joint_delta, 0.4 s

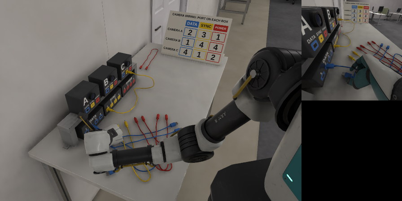R joints 11 20 71 -27 -94 150, 394 -543 27, 32 -44 -84, -81 -58 0, 11, tips 15 29 125, 16 65 126, 6 43 75, -10 41 66, -21 39 60. Torso joints 452. Base. Camera 336 115 722, -15 -77 -62, -98 19 1

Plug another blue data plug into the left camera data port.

R504494471495523512500t500500500i500500500m500500500r500500500l499500499
